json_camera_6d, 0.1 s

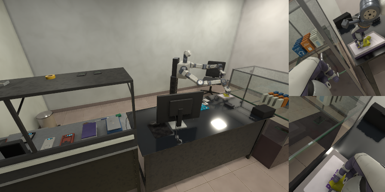R 1276 -32 2044, 16 78 60, 51 45 -73, 6, tips 15 31 124, 16 61 125, 6 44 74, -10 40 66, -21 39 60. L 1305 -303 2253, -8 96 27, -38 -28 88, 21, tips 15 -21 124, 15 -72 125, 6 -43 74, -10 -40 66, -21 -40 59. Base. Camera 1710, -3 -89 -45
{"right": {"position": [1.276, -0.032, 2.044], "rotation": [0.846, -0.424, 0.323, 0.507, 0.453, -0.734], "gripper": 0.006, "thumb": [0.015, 0.031, 0.124], "index": [0.016, 0.061, 0.125], "middle": [0.006, 0.044, 0.074], "ring": [-0.010, 0.040, 0.066], "little": [-0.021, 0.039, 0.060]}, "left": {"position": [1.305, -0.303, 2.253], "rotation": [-0.923, 0.035, -0.383, -0.377, -0.280, 0.883], "gripper": 0.021, "thumb": [0.015, -0.021, 0.124], "index": [0.015, -0.072, 0.125], "middle": [0.006, -0.043, 0.074], "ring": [-0.010, -0.040, 0.066], "little": [-0.021, -0.040, 0.059]}, "base": [0.000, 0.000, 0.000]}

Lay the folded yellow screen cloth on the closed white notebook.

{"right": {"position": [1.276, -0.031, 2.044], "rotation": [0.847, -0.424, 0.323, 0.506, 0.454, -0.733], "gripper": 0.001, "thumb": [0.016, 0.037, 0.124], "index": [0.016, 0.056, 0.124], "middle": [0.006, 0.044, 0.074], "ring": [-0.010, 0.040, 0.065], "little": [-0.021, 0.039, 0.060]}, "left": {"position": [1.305, -0.302, 2.253], "rotation": [-0.923, 0.035, -0.383, -0.377, -0.280, 0.883], "gripper": 0.021, "thumb": [0.015, -0.022, 0.124], "index": [0.015, -0.073, 0.125], "middle": [0.006, -0.043, 0.074], "ring": [-0.010, -0.041, 0.066], "little": [-0.021, -0.040, 0.059]}, "base": [0.000, 0.000, 0.000]}
